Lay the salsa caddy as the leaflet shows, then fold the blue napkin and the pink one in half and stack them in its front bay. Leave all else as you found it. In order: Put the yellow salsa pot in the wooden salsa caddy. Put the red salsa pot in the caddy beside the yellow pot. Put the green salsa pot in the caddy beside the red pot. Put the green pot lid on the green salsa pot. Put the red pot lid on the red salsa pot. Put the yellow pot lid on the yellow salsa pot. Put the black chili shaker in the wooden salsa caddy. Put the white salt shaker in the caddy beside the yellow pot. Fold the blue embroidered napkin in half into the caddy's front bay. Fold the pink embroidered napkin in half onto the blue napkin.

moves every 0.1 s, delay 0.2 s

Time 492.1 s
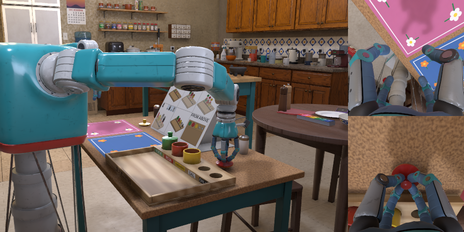C513 R544593506500600500472500404012t500488623i513500622m500513622r488500623e513516444 L407560611500600500576500566075t500544623i544500623m500456623r456500623e344515645

R487461504
R474462509t500508496i488500494m500488494r513500493
R462473513t500509495i487500493m500487493r514500492
R454485516501500500500t500510494i485500492m500485492r516500491
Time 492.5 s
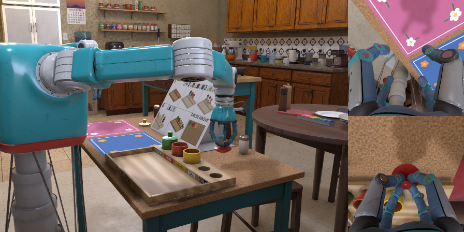C513 R538578508500600500472500404011t500488623i513500622m500513622r488500623e512510441 L407560611500600500576500566075t500544623i544500623m500456623r456500623e344515645

R450494517
R450498517t500510495e502496510
R456500516500500501500t500508496i488500494m500488493r513500493
R464501513t500506497i491500495m500490495r511500495
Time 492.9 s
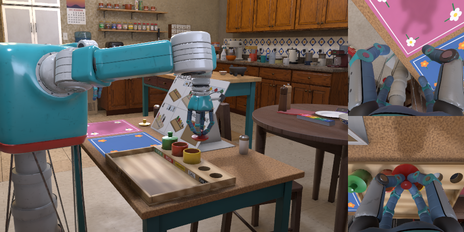C513 R518574515501600500472501404011t500488622i513500622m500513622r488500622e512507443 L407560611500600500576500566075t500544623i544500623m500456623r456500623e344515645

R476502508
R485503505
R492502502
hold
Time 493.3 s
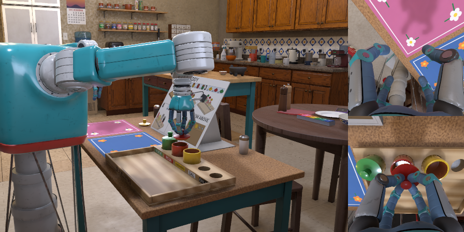C513 R507576519501600500472500404012t500488622i513500622m500513622r488500623e513508447 L407560611500600500576500566075t500544623i544500623m500456623r456500623e344515645

hold
hold
R501501501499500503500
R502504502499500505500
R503506503498500505500
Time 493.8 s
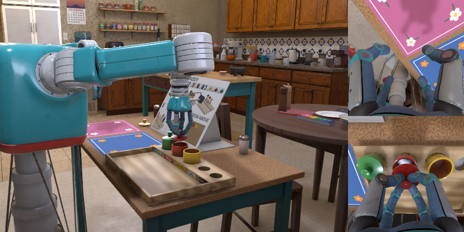C513 R506576519500600500472500404012t500488622i513500622m500513622r488500623e513508448 L407560611500600500576500566075t500544623i544500623m500456623r456500623e344515645

R502506502498500504500
R501506501499500503500
R500506500
R500506500
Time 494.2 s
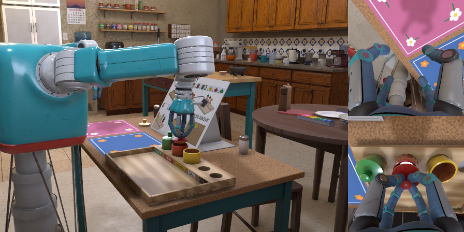C513 R507579520493600497472495404012t500488622i513500622m500513622r488500623e514511450 L407560611500600500576500566075t500544623i544500623m500456623r456500623e344515645

R500505500
hold
R499500499
hold
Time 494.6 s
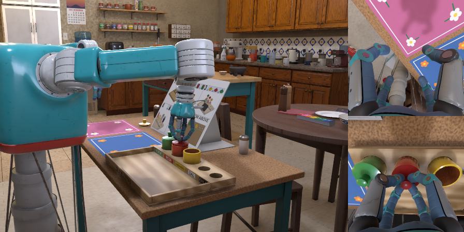C513 R507582520492600497472495404012t500488622i513500622m500513622r488500623e514512451 L407560611500600500576500566075t500544623i544500623m500456623r456500623e344515645

hold
Rt500505498i493500497m500492497r509500496
Rt500502499i498500499m500497499r503500499
Rt500499500i501500500m500501500r499500500
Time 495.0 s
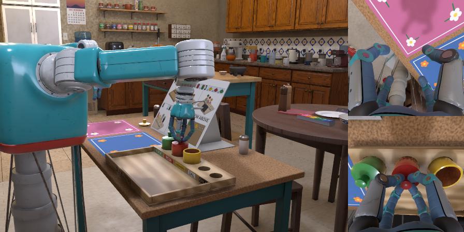C513 R507582520492600497472495404012t500487623i513500622m500513623r488500623e514512451 L407560611500600500576500566075t500544623i544500623m500456623r456500623e344515645

Rt500498500i502500500m500502500r498500500
Rt500497500i503500500m500503500r497500500
Rt500496500i504500500m500504500r496500500
Rt500488500i512500501m500512500r487500500
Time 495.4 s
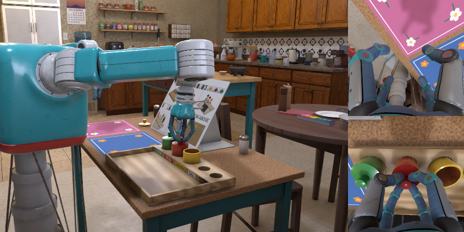C513 R507582520492600497472495404017t500485623i515500622m500515623r485500623e514512451 L407560611500600500576500566075t500544623i544500623m500456623r456500623e344515645

Rt500488500m500512500r487500500
Ri509500500
Rt500496500i505500500
hold
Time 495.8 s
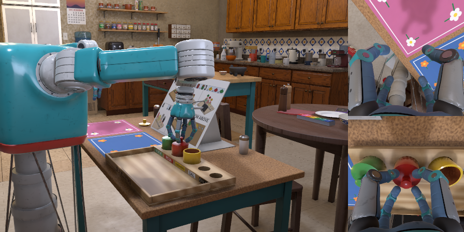C513 R507582520492600497472495404040t500473623i526500623m500526623r473500623e514512451 L407560611500600500576500566075t500544623i544500623m500456623r456500623e344515645

hold
hold
R499493500
R499486499
R500479499500503499500
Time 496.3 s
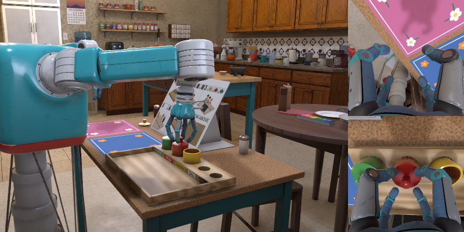C513 R507581520492600497472495404043t500472623i528500623m500528623r471500623e514512451 L407560611500600500576500566075t500544623i544500623m500456623r456500623e344515645

R500473500500506499500
R499468500500510499500
R497466499500514498500
R494466498500517498500e496482496
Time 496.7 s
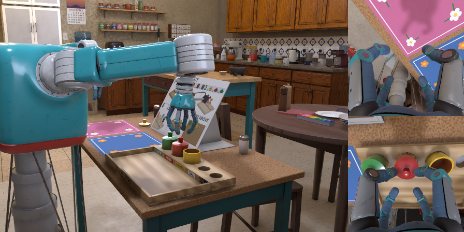C513 R507571520493600498464496407043t500472623i528500623m500528623r471500623e513507449 L407560611500600500576500566075t500544623i544500623m500456623r456500623e344515645

R488468498500518498500e495480496
R479475497500518498500e496485497
R472484495500517498500
R469492494500516498500
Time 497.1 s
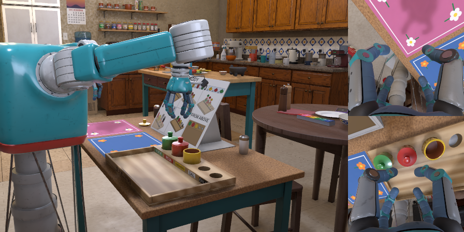C513 R502558520497600499441498419043t500472623i528500623m500528623r471500623e511500447 L406560611500600500576500566075t500544623i544500623m500456623r456500623e344516645

R469499495500514498500
R475503496500510499500
R483505497500506500500
R491503498
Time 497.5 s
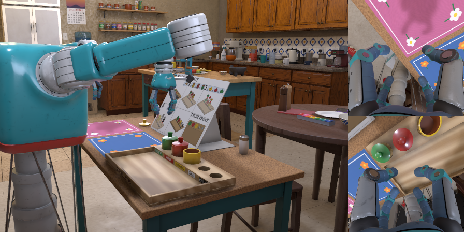C513 R490557517500600500426500433043t500472623i528500623m500528623r471500623e511498448 L406560611500600500576500566075t500544623i544500623m500456623r456500623e344515645

hold
hold
hold
B500500498
B500500491
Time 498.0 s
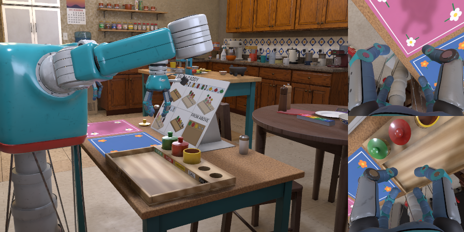C513 R488558517500600500425500434043t500472623i528500623m500528623r471500623e511498448 L407560611500600500576500566075t500544623i544500623m500456623r456500623e344515645

B499500479
L500498499 B499500467
B499499459
R500499499 L501499500 B499498450
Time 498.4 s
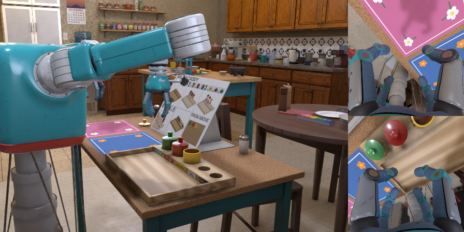C513 R488558512500600500421500438043t500472623i528500623m500528623r471500623e507498442 L411560610500600500579500562075t500544623i544500623m500456623r456500623e350515647

B499496441
B499495434
L500499499 B498493430
L500499499500501500500 B498491425
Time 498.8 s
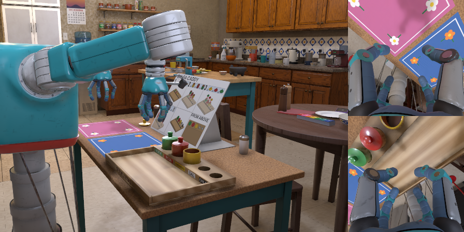C513 R486558495500600500412500452043t500472623i528500623m500528623r471500623e494498423 L427560605500600500588500548075t500544623i544500623m500456623r456500623e372515652

R500499499 B498489421
B498486419
B498484419
L500499500 B499481421
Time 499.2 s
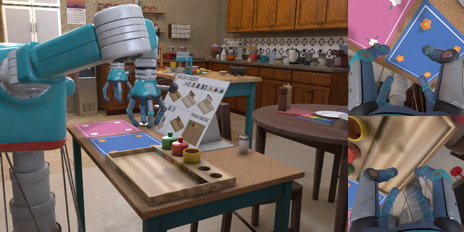C513 R479558474500600500404500473043t500472623i528500623m500528623r471500623e471498402 L446560594500600500596500526075t500544623i544500623m500456623r456500623e404515652

B500479423
B500477427
B501474434
B502472439
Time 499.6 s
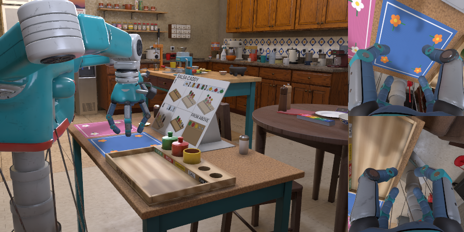C513 R469558455500600500400500494043t500472623i528500623m500528623r471500623e444498387 L462560579500600500600500505075t500544623i544500623m500456623r456500623e434516645

B503471449
B503469463
B503468475
R500499501 L499499501 B503466485
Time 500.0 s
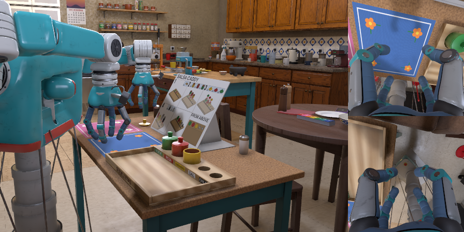C513 R459558442500600500401500511043t500472623i528500623m500528623r471500623e423498379 L473560566500600500599500488075t500544623i544500623m500456623r456500623e456516636

B502466492
L498498501500499500500
hold
hold
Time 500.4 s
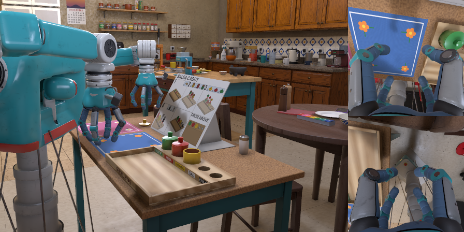C513 R457559441500600500401500513043t500472623i528500623m500528623r471500623e421498378 L475560564500600500599500486075t500544623i544500623m500456623r456500623e459515634

hold
hold
hold
L497500508t500494500i494500500m500506500r506500500 B500500500
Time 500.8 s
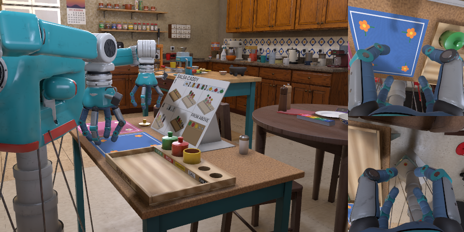C513 R458559441500600500401500513043t500472623i528500623m500528623r471500623e421498378 L475560564500600500599500486075t500544623i544500623m500456623r456500623e459515634

L494503518500499500500t500488500i488500500m500512500r512500500
L490505527t500488500i488500500m500512500r512500500
L489506535500498500500t500488500i488500500m500512500r512500500
L488508542500498500500t500498500i498500500m500502500r502500500
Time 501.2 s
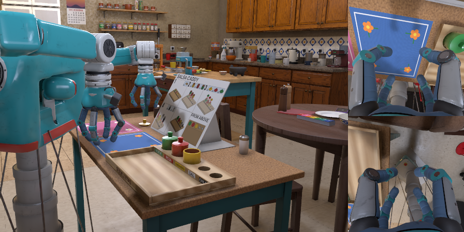C513 R457558441500600500401500514043t500472623i528500623m500528623r471500623e420498378 L472561571500600500599500487057t500535623i535500623m500465623r465500623e453514640

R500499501 L486508547500498500500t500494498i493500498m500508498r508500498
L484508548t500496500i496500500m500505500r505500500
L485509548500498500500r504500500
L486509548t500500501i500500501m500500501r500500501
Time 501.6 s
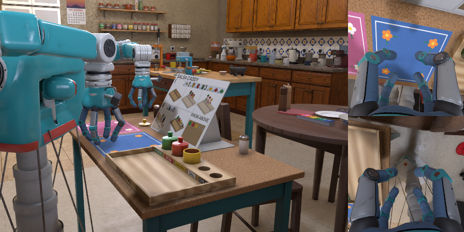C513 R457559441500600500401500514043t500472623i528500623m500528623r471500623e420498379 L467565590500600500599500490041t500527622i528500622m500472622r472500622e431506653

L486509548500498500500t500496499i494500499m500506499r506500499
L486509548500498500500t500499500i498500500m500501500r501500500
L486509548500498500500t500496499i495500499m500506499r505500499
L486509548500498500500t500501501i501500501m500498501r498500501e467476491
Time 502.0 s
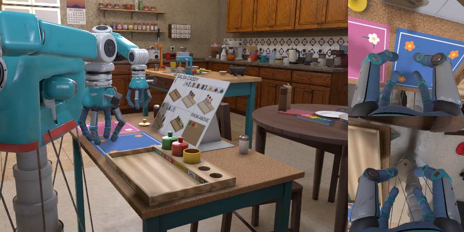C513 R457559441500600500401500514043t500472623i528500623m500528623r471500623e421498379 L461570611500600500600500493035t500524623i525500622m500476623r476500622e409490654

L486509548
L487509548500499500500r498500501
L490510547500498500500t500501500m500499500
R499499499 L500512545
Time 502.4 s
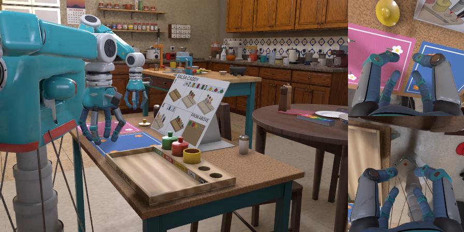C513 R457559441500600500401500513043t500472623i528500623m500528623r471500623e421498379 L455575632500600500600500495037t500525623i525500623m500475623r475500623e397482649

L511513541500499500500
L521512526
L527509510501499500500
L522508502
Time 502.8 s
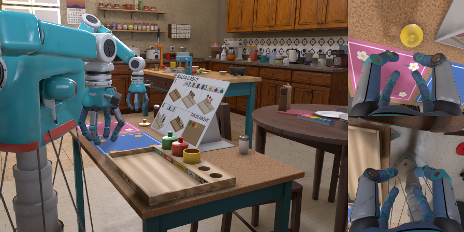C513 R457559441500600500401500514043t500472623i528500623m500528623r471500623e420498378 L459580648500600499600500497037t500525623i525500623m500475623r474500623e400485651

L513507500
L505504500
hold
L500499500
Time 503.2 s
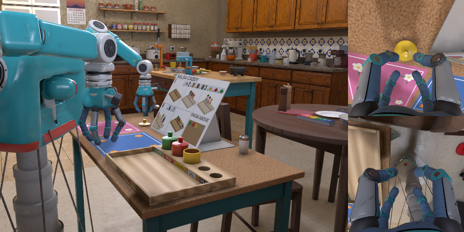C513 R457559441500600500401500513043t500472623i528500623m500528623r471500623e421498378 L466583649500600500600500498037t500526623i525500623m500475623r474500623e406490653

hold
L499500500
L499504500
L498508500
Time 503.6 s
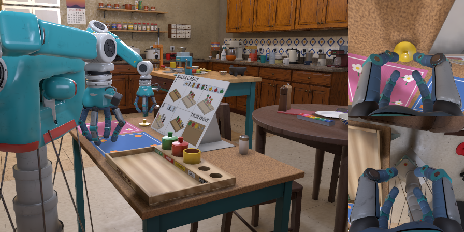C513 R457559441500600500401500513043t500472623i528500623m500528623r471500623e421498378 L466584649500600500600500498037t500526623i525500623m500475623r474500623e406490654

L498513501
L498517501
L499517500
L499515500
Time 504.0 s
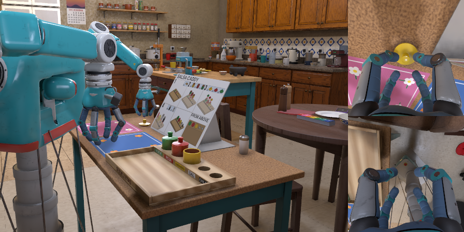C513 R457559441500600500401500513043t500472623i528500623m500528623r471500623e421498378 L465589649500600500600500498037t500526623i525500623m500475623r474500623e408492654

L499512500
L499509500
hold
hold
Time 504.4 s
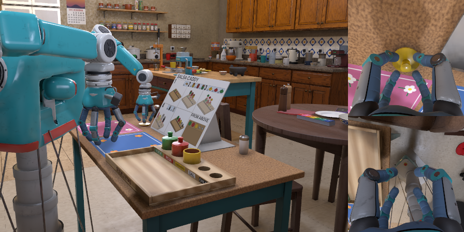C513 R457559441500600500401500513043t500472623i528500623m500528623r471500623e421498378 L465595649500600500600500498037t500526623i525500623m500475623r474500623e410495655

hold
Lt500495500i495500500m500505500r505500500
hold
Lt500495500i495500500m500505500r506500500
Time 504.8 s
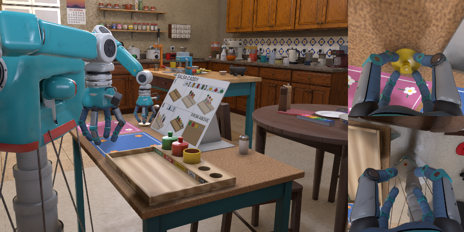C513 R457559441500600500401500513043t500472623i528500623m500528623r471500623e421498378 L465596649500600500600500498036t500525623i525500623m500475623r475500623e410495655

Lt500495500i495500500m500506500r506500500
Lt500495500i495500500m500506500r506500500
Lt500495500i495500500m500506500r506500500
Lt500495500i494500500m500506500r506500500
